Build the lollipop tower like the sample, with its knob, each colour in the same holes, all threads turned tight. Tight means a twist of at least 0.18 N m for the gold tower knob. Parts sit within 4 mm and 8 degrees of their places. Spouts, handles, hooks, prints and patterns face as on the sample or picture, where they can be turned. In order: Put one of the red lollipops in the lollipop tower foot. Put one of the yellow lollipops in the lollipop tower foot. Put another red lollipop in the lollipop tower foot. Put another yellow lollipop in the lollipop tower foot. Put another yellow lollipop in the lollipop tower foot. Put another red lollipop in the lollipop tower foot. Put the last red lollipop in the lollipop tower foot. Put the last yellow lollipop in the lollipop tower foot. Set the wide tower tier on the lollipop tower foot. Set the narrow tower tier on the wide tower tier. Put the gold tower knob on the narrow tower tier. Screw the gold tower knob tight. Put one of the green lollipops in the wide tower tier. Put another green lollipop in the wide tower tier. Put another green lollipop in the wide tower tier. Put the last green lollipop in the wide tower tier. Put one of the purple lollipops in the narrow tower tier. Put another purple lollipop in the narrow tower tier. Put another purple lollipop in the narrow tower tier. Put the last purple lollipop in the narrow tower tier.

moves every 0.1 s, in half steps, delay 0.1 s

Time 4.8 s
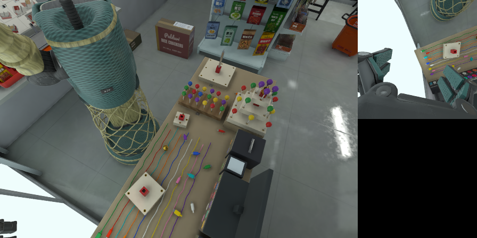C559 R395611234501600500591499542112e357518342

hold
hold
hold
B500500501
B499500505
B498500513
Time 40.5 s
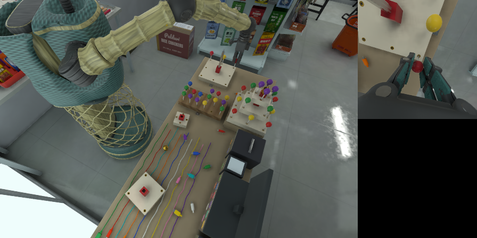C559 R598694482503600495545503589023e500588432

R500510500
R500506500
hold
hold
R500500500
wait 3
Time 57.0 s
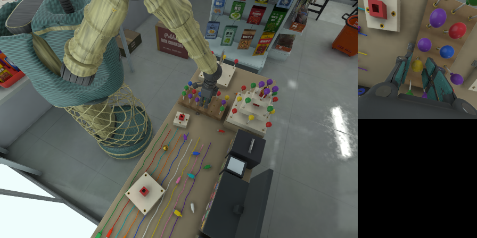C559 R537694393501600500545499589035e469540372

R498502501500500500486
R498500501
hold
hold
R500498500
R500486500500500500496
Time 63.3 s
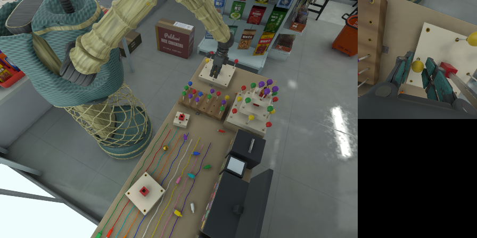C559 R558695452495600499545503589035e485555412

R500486500e496494490
R500472500e491486486
R500462496
R499460487
R501464471
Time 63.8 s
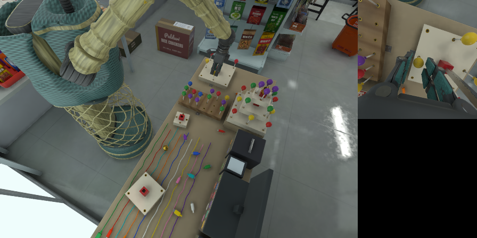C559 R558689452495600499545503589035e483552409

R501472457501500497500
R501480445
R501488438
R503494422501500497500
R504498408e492488434
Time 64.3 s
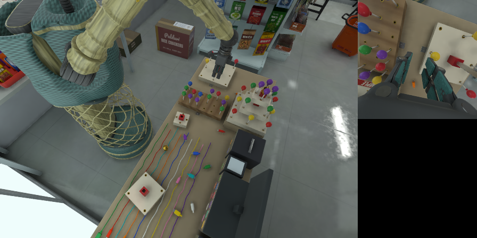C559 R558683438497600500545502590035e479547401

R503496399501500497500e490492428
R502498402501500497500e489494434
R503500418501500497500e490494447
R502502440e494496461
R499510465499500498500e500502481
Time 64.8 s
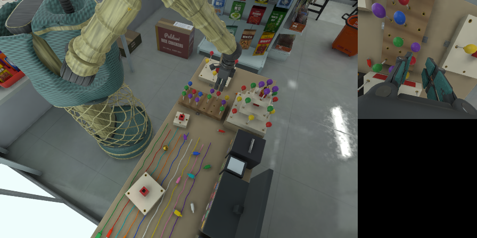C559 R559683413500600501544499590035e476544383

R500514486
R501512497
R501506502
hold
hold
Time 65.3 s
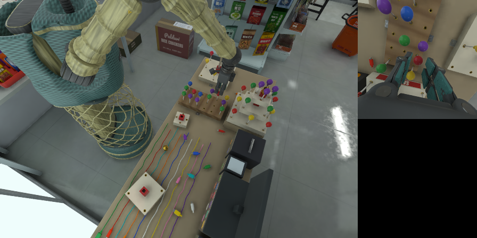C559 R559686410500600501545499590035e477545381

R498510501
R499524503
R501534502
R501536502
R500530500
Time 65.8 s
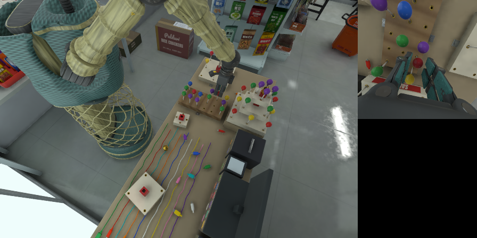C559 R559691410500600501545499589035e479547382

R500520500
R498510501
R498506501
hold
hold
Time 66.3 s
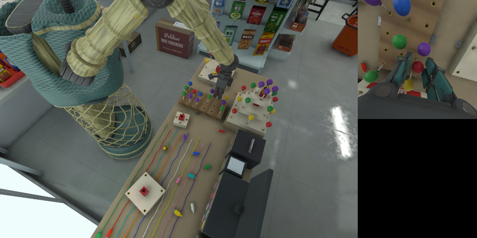C559 R559695410500600501545499589035e482550383

R500498500498500501486
hold
hold
hold
R500498500
R500486500500500500496
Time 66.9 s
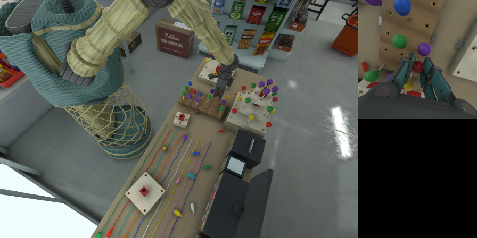C559 R559695410500600500545500589024e482550383

R498470501
R498448501
R500434507e469470489
R503438536
R504452566
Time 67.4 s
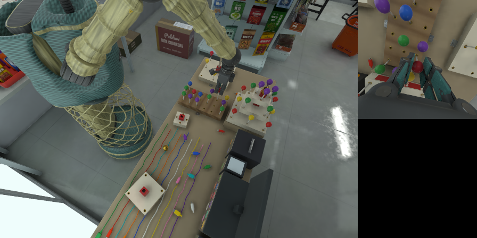C559 R559685411500600500545500590024e477545382

R499460581501500502500
R491462579
R482460573
R474462568503500501500e478480525
R467462568e476480522
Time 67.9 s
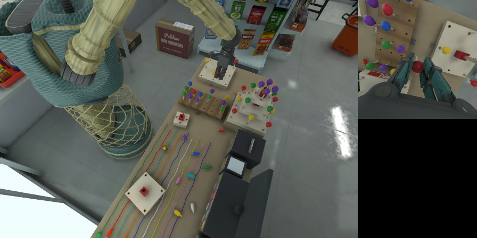C559 R558673430500600500545500589024e472540393

R464464563e473478524
R465472553501500502500
R470486542
R477498535
R480510532501500502500
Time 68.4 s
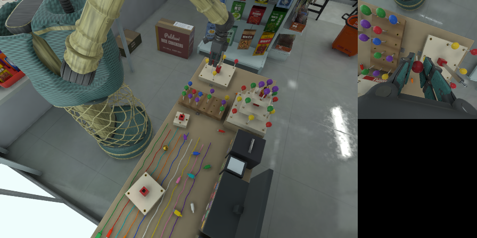C559 R549666445499600501545499590024e466535400

R476526534
R473540540501500502500
R470554547
R473560550503500501500
R477556543
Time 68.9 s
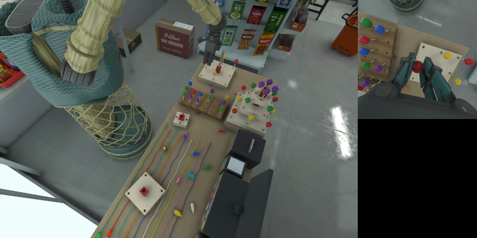C559 R542674456498600502545499589024e467537408

R485544528
R492530514
R496522505
R498514501
R500506500
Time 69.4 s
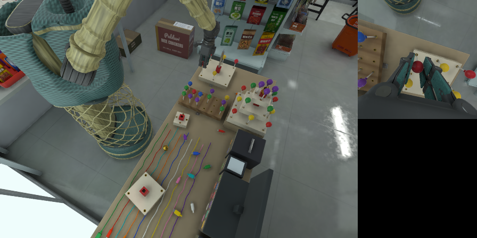C559 R539685463497600503545499589024e471541414

R500502500
hold
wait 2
R500502500
R498506501
R498508501
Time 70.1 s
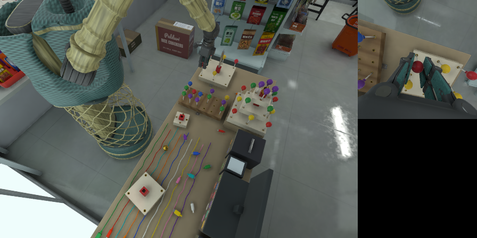C559 R539686463497600503545498589024e472542415

R498510501
R500510500
R499512498
R499512498
R500512500
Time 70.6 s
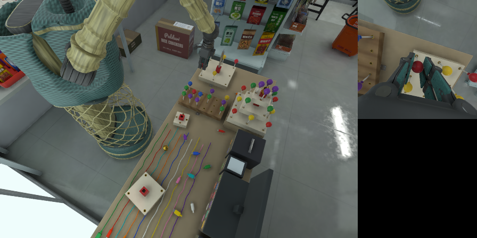C559 R539689463497600503545498589024e473543416

R501510502e508506495
R499510503e508506495
R498508501e504504500
R498508501e504504502
R499510503e505504504
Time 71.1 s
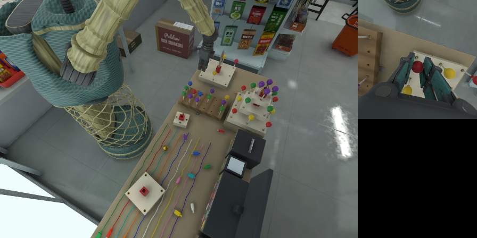C559 R538692463497600503545498589024e475545415

R499510503e505506504
R498510501e504506502
R498510501e504506502
R500508500e504504502
Re503502501
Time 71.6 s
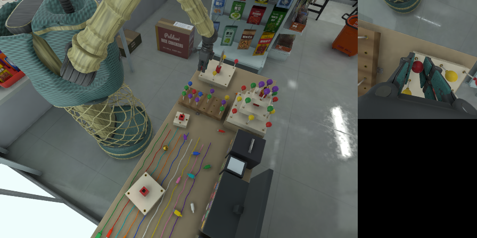C559 R538695463498600503545498589024e476546416

hold
hold
R500500500500500500511
hold
hold
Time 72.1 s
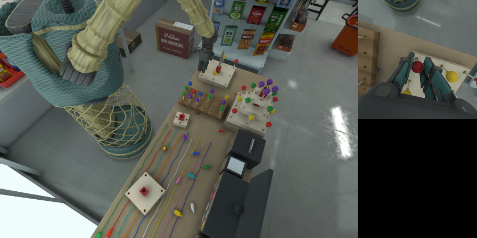C559 R538695463497600503545498589032e476547416

hold
R498492501
R500480500
R499468498
R497462495
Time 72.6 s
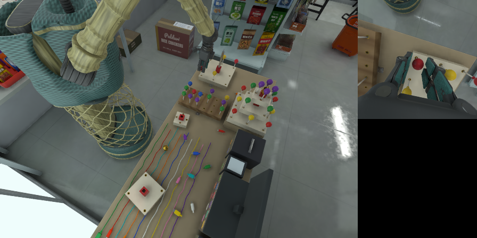C559 R538693463497600503545498589035e475546416

R494462483
R490466466
R485474453499500498500
R484482449
R481490439
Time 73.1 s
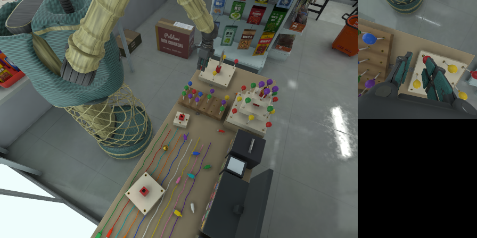C559 R536684455498600503545498589035e469539410

R478496424
R473498408497500499500
R469498401e475478445
R468498404497500499500e475480442
R472498407496500498500e474482448
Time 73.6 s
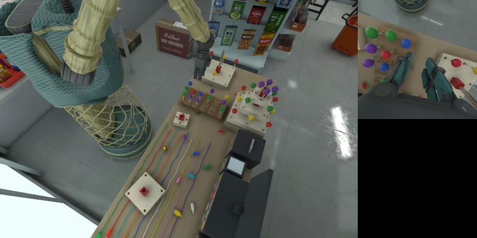C559 R529683432499600502545498589035e463533397

R475500419e478484457
R478502436e483490466
R485506457
R494512480
R499514494
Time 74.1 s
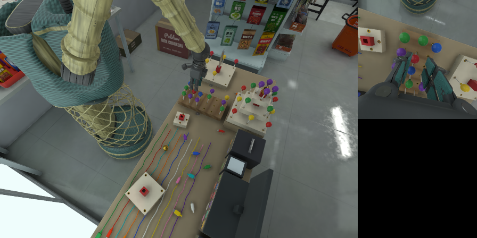C559 R523684414500600501545499589035e458530385

R500510500
R500504500
hold
hold
hold
R498510501
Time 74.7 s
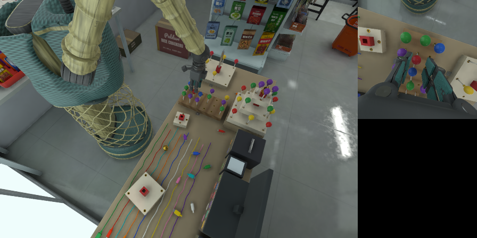C559 R523686414500600501545499589035e459530385

R498520501
R500530500
R500534500
R498528501
R498518501
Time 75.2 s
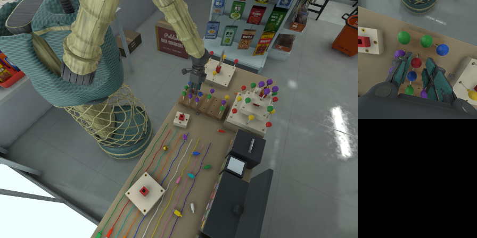C559 R523692414500600500545500589035e463533387

R500510500
hold
R500502500
R500500500499500498486
hold
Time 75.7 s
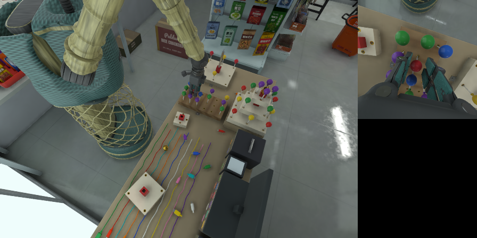C559 R523695414500600500545500589035e466535388

hold
hold
R500498500
R498486501500500500495
R498470501
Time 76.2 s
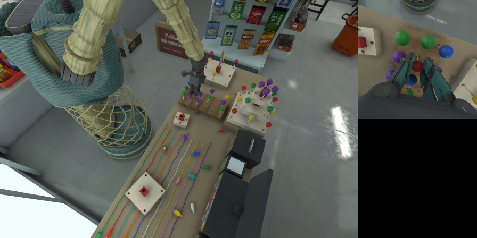C559 R523695414501600500545500589024e465534389

R500448500
R505436504
R536456520e492494491
R571484538
R594502547500500500500
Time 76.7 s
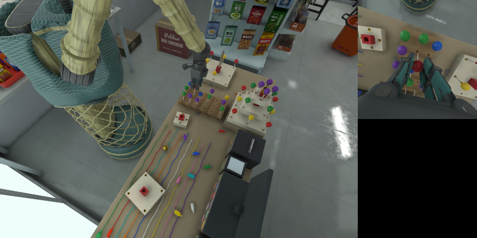C559 R526682415501600500545499589024e459530387

R597504553499500498500
R594498552500500496500
R594496552e548542531
R596500551e550546527
R595502549500500496500e548548531
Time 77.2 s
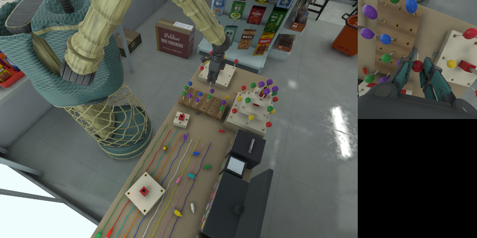C559 R551682429501600500545500589024e472540395

R590500550
R584500547
R570504536
R551508525
R526512512
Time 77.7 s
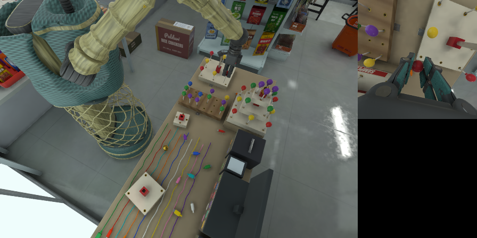C559 R575683441503600499545500589024e485554403

R508516505
R501514502499500498500
R500508500
R498504501
hold
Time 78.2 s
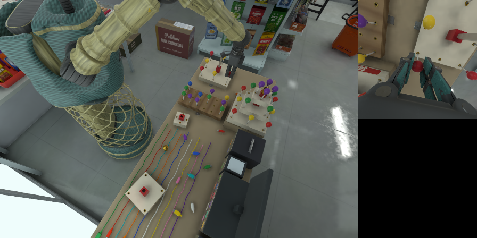C559 R579686443503600499545499589024e488557406

hold
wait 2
R497504499499498498500
R497508499
R498510501
R500510500
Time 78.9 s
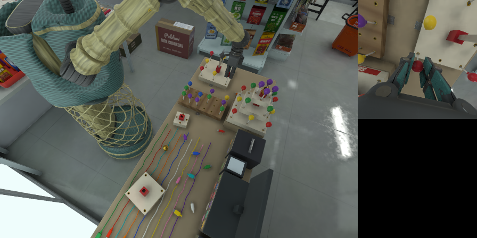C559 R578687443504600498544500590024e488557406

R500510500
R498510501
R498512501
R500512500
R499510498
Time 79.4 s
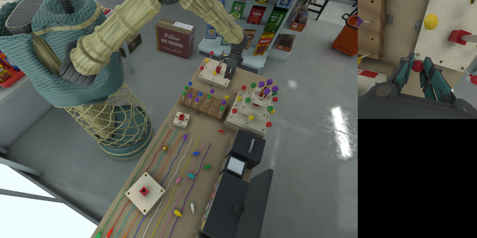C559 R578690443504600498544500590024e489559407

R499508498
R500508500
R502508499
R502510499
R499510498
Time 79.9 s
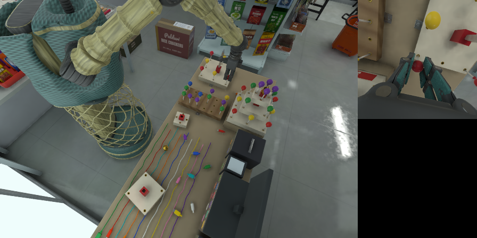C559 R578693442504600498544500590024e490560407

R499510498
R500508500
hold
R498504501
hold
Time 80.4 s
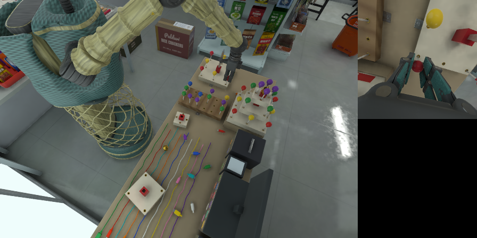C559 R578695442504600498544499590024e490561407

hold
R500500500
hold
hold
hold
R500500500500500500511
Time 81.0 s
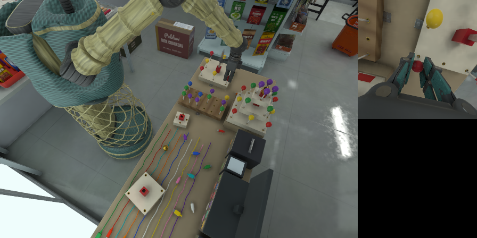C559 R578695442504600499544499590024e490561407

hold
hold
hold
R498494501
R498484501
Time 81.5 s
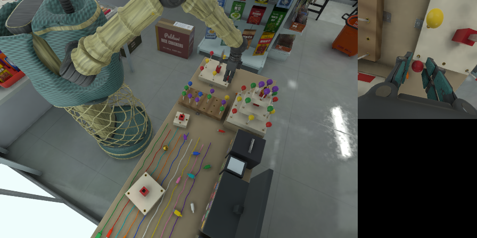C559 R578695442504600499544499590035e490561407

R498474501
R499466498500498500500
R496466493500494500500
R490472488498484501500
R486480481498476501500
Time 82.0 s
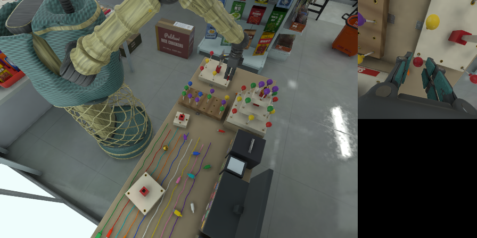C559 R578688442504600499542499591035e488557406

R484480475498470501500
R480482472499466503500
R480490472499464503500
R483496473500466500500
R485498472500466500500
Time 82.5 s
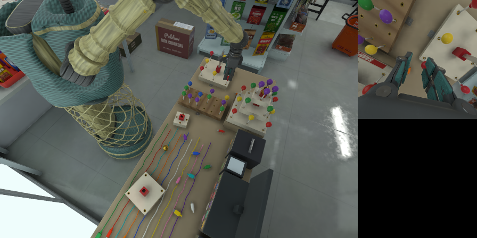C559 R573683435504600499515501599035e485553396

R485498469499464503500e499500446
R485500469499462503500e500504443
R488500470499464503500e499504449
R490500469498464501500e498504452
R493498469498464501500
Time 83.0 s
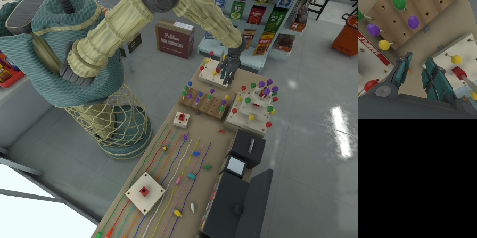C559 R569683427503600499481501598035e484553382

R494500468499464503500
R496500467499462503500
R499500465501462502500
R500500467500464500500
R503500467500464500500
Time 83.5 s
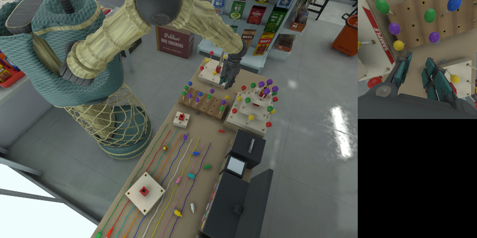C559 R568683418502600500448501585035e483555368

R505498466499464503500
R506498465499464503500
R506500468500464500500e500520451
R506500468500466500500
R507500470500468500500
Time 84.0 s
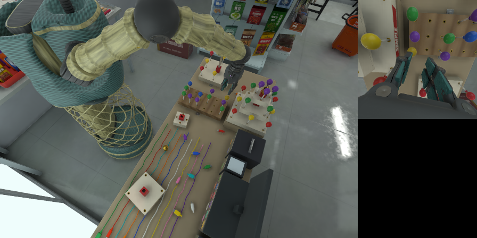C559 R569683409501600500422501562035e483560356

R507502477500474500500
R504506483500482500500
R502510492500490500500
R501512497
R500510500
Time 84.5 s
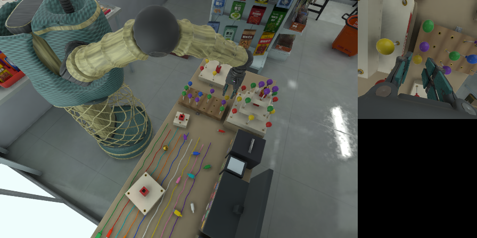C559 R571684403501600501410501544035e483564349

R500506500
hold
hold
R497510502
R498522504501500502500
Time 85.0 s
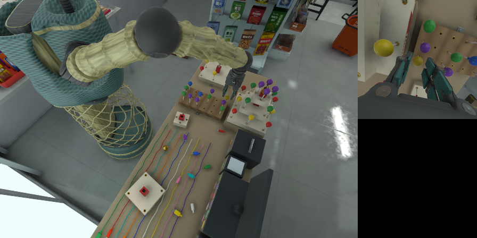C559 R571686403501600501410501544035e484564349

R498530504
R498534501
R498528501
R498518501
R500510500
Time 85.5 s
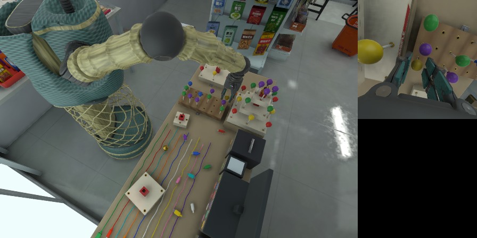C559 R570693403500600501410500544035e486567350

R500506500
hold
R498500501500500500485
hold
hold
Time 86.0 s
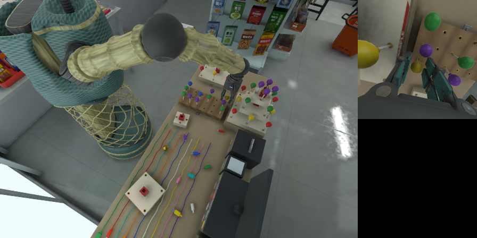C559 R570695403500600501410500544034e487568350

hold
R501496502
R501484502e495498496
R498470501e489490493
R497448499e481480493
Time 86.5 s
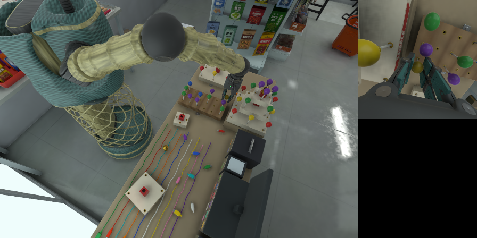C559 R570694403500600501410500544023e487568350

R501432506e479472497
R510434531498500501500e492476517
R518444562e506484543
R524448579e511486559
R523446582497500499500e512488561
